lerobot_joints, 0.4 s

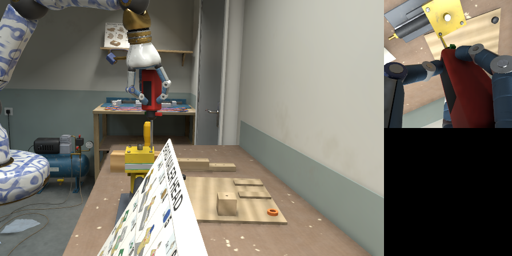R joints 1 22 -30 77 24 79 -68, 567 -141 318, 16 15 -98, 79 57 22, 30, tips 0 -14 141, 30 2 144, -20 16 144. Torso joints 573. Base. Camera 559 -982 400, 14 97 -18, 99 -14 3
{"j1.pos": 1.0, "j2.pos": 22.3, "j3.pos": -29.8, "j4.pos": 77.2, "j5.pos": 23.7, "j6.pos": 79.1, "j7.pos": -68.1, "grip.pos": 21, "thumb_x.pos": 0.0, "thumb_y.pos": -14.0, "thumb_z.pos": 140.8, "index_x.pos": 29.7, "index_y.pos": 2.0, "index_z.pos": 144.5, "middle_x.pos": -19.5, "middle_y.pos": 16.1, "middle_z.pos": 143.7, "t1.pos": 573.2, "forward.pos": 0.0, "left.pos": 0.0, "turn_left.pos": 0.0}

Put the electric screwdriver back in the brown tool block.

{"j1.pos": -1.6, "j2.pos": 21.0, "j3.pos": -29.7, "j4.pos": 76.4, "j5.pos": 22.9, "j6.pos": 79.7, "j7.pos": -63.6, "grip.pos": 11, "thumb_x.pos": -3.0, "thumb_y.pos": -3.5, "thumb_z.pos": 134.8, "index_x.pos": -9.3, "index_y.pos": -0.9, "index_z.pos": 125.5, "middle_x.pos": 16.5, "middle_y.pos": -1.9, "middle_z.pos": 115.7, "t1.pos": 573.2, "forward.pos": 0.0, "left.pos": 0.1, "turn_left.pos": 0.0}
